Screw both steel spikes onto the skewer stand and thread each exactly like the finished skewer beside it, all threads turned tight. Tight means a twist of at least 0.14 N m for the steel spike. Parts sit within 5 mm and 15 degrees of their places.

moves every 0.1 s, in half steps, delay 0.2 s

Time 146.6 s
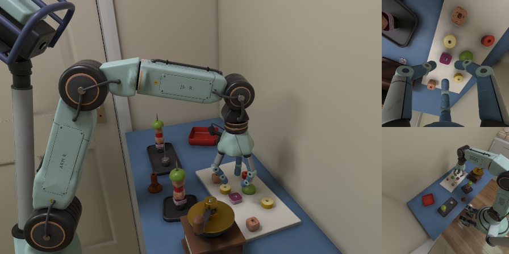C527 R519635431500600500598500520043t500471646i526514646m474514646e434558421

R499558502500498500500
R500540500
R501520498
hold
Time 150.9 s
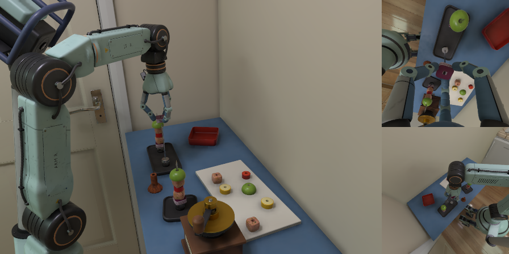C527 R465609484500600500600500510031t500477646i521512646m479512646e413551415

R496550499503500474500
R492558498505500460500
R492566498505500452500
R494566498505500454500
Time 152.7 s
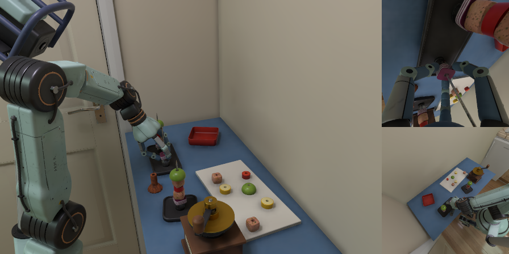C527 R464644484544589504589455510033t500477646i521513647m478513647e412551406

hold
Rt500499500m499500500
hold
Rm501500500
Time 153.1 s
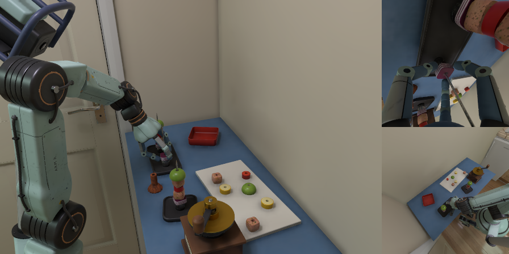C527 R465644484544589504589455510040t500474646i524514646m475515647e412551407

R498498499
hold
hold
hold
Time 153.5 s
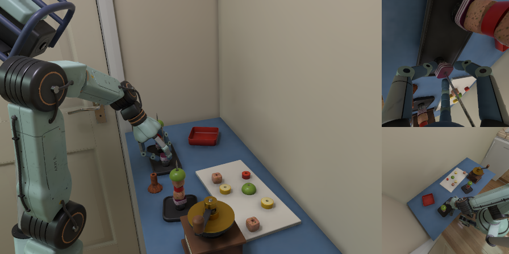C527 R464644484545589504589455510040t500473646i525515646m475515647e412551407

Rt500499500m499500500
Rt500498501i501500500
R498484499
R496462499t500498500
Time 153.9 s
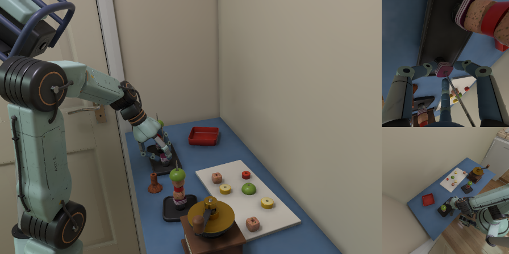C527 R464643484544589504589455510041t500473646i525515646m475515647e412551407

R493434496t500499500
R494414492501496504500m501499500
R522430475504486514500
R558466456507474525500i499500500
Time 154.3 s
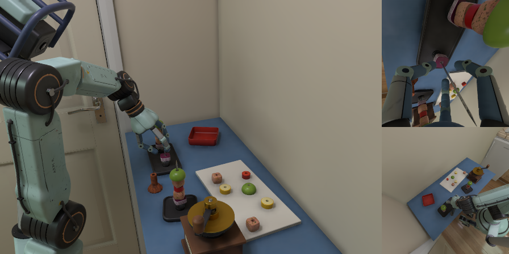C527 R463633484544590505589455510043t500471646i525515647m475515647e411551403

R582484446507466525500
R596492442499458510500
R601498437488452497500
R602502435484450491500
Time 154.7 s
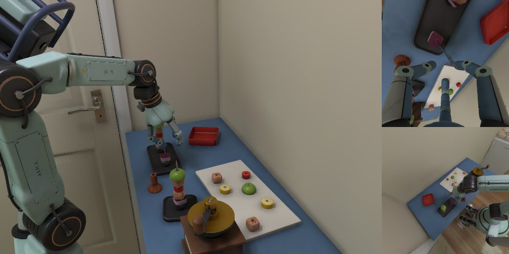C527 R476625475528595516591469526042t500471647i525515647m476514647e401550401

R602506435486452492500
R597512436494458498500
R584520445499466504500
R554530465499480504500
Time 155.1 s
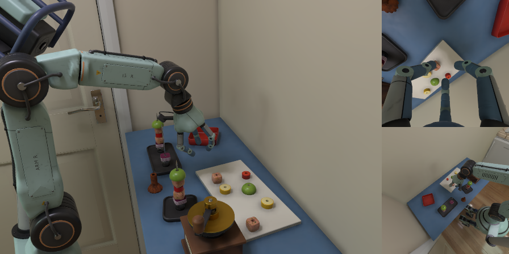C527 R498626461525595518575469559042t500471647i525515646m476514647e403550413

R523530484498490501500
R507518496
hold
hold
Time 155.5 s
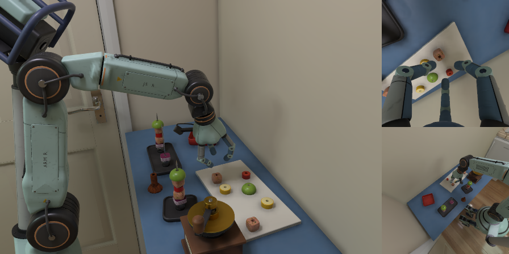C527 R508631454520596521567471568042t500471647i524515646m476514647e413552419

R498500499
hold
hold
R500516500500502500500
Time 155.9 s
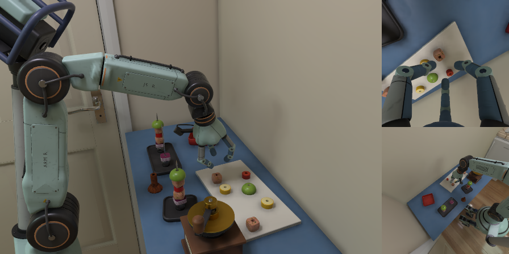C527 R508631454520596521567471568042t500471647i524515646m476514647e413552419

R498534501500504500500
R496552501500506500500
R496564499501506498500
R499556498
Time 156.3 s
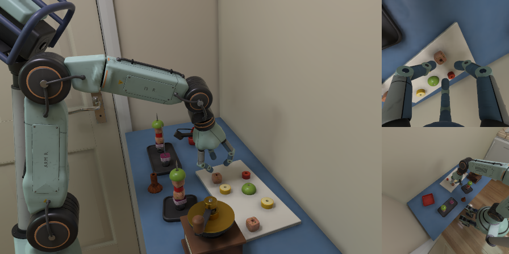C527 R507636454521596520568471567042t500471647i524515646m476514647e414552419

R500540500500502500500
R500522500
hold
hold
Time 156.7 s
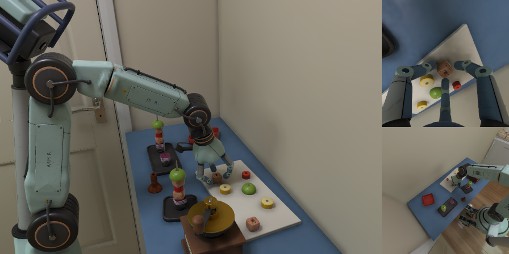C527 R507647454521596520570471565042t500471647i524515646m476514647e416552420

Rt500503500i497498500m503498500
Rt500505500i496497500m505497500
Rt500505500i496497500
Rt500505500i496497500m505497500
Rt500505500i496498500m505497500
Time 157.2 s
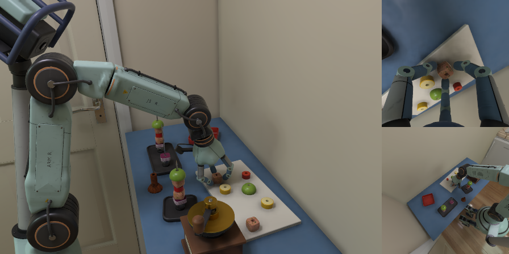C527 R507647454522596520570471565036t500474647i522513647m478513647e417552420

Rt500501500i499500500m501499500
Rt500503498i495497497m505497497
Rt500505498i493496497m507496496
Rt500505498i494496497
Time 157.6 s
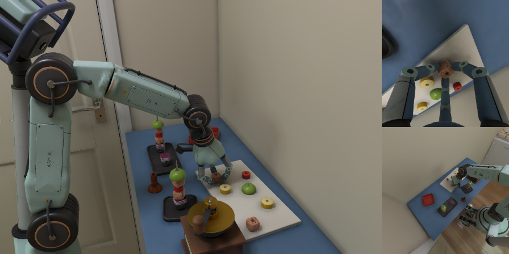C527 R507647454522596520570471565030t500477647i520512647m480512648e417552420

hold
Rm505497498
Ri495498498
hold
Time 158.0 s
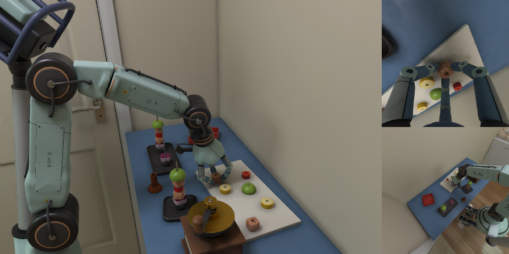C527 R507647454522596520570471565028t500477647i519511646m482511646e417552420

R500498500
R500484500
R499466502
R482446513499500498500
R459430528497500495500
R440422541495500495500
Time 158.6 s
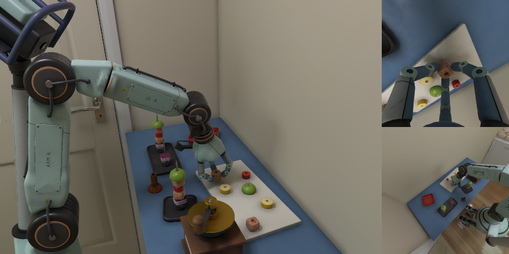C527 R507644454522596520570471565028t500477646i519511646m482511646e415552420

R431424547495500495500
R427428552499498498500
R424430553503498503500
R424432555505498505500
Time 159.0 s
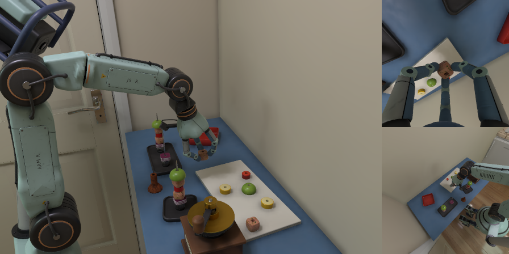C527 R495628462526595517569470566028t500477646i519511646m482511646e403550413

R424434553505498505500
R424436553503498505500
R427442552502498507500
R440462543
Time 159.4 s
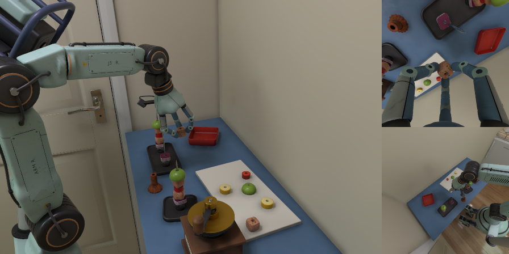C527 R479613474524595519568469566028t500477646i519511646m482511646e399550404

R460484530
R479496517501498502500
R492500506
hold
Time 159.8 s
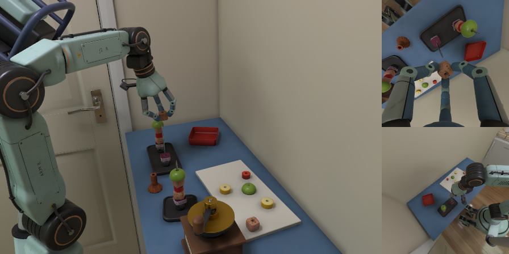C527 R466604483522596520569470566028t500477646i519511646m482511646e403551399

hold
R500514500500498500500
R500528500
R500536500
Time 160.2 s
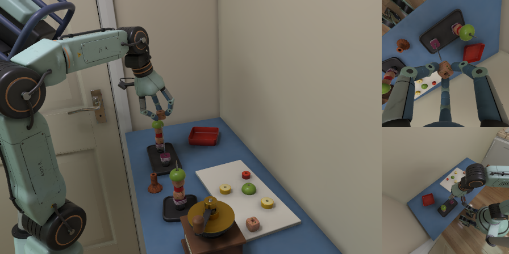C527 R465604484521596520568471567028t500477646i519511646m482511646e403551399

R500542500
R500552500505498497500
R498564499508498494500
R499572498511500491500
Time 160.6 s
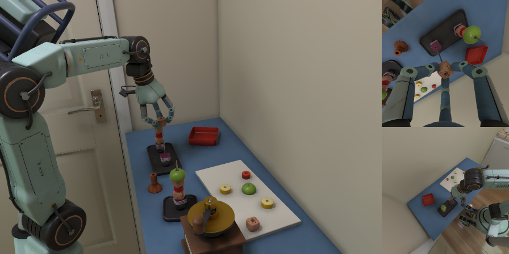C527 R465612484521596520568471567028t500477646i519511646m482511646e403551399

R499574498514502487500
R499572498512500487500
R498566499509500490500
R500554500i495496498m505495498
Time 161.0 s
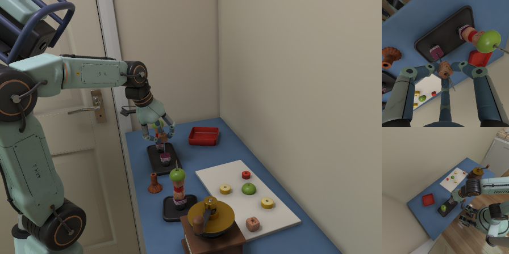C527 R465627483527592528565461565028t500477646i519511646m482511646e400551396

R502536501502500499500
R502518501
hold
hold
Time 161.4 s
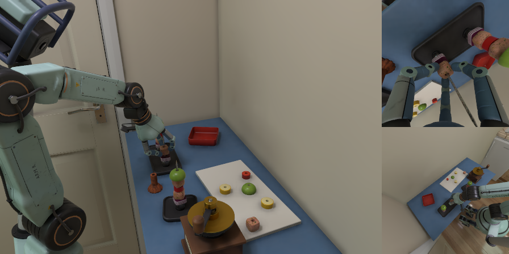C527 R465638483531590532564456563028t500478646i519511646m481511647e399551396

Rt500503499i496498499m504496498
Rt500501500i499499500m501499500
Rt500499500i501500500m499501500
Rt500497500i503501500m497502500
Rt500495500i504502500m496502500
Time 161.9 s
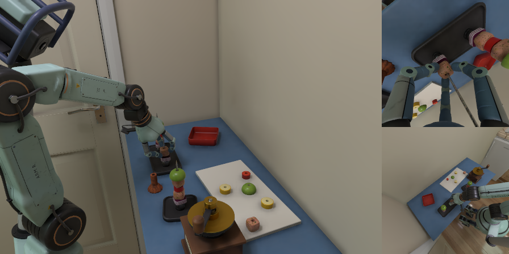C527 R465638483531590532564456563029t500478646i519511646m481511647e400551396

hold
Rt500498500m496502500
Rt500499500i501501500
Ri501501500
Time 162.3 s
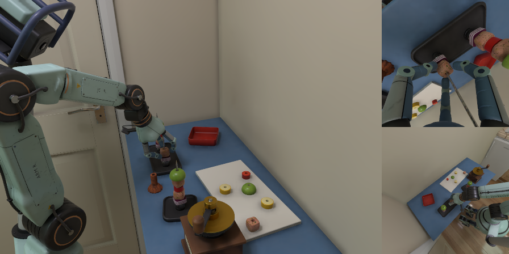C527 R465639483531590532563456563038t500472646i523513647m477514647e400551396

hold
R500498500
hold
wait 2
R497480497
